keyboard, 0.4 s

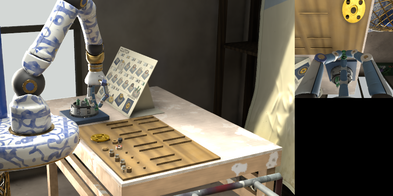R -213 583 1859, 0 100 -1, -100 0 4, 13, tips 0 -14 147, 12 7 146, -13 7 147. Base. Camera 708, 0 29 96, 100 -1 0

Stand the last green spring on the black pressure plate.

> a47 r10 w82 q9 x13
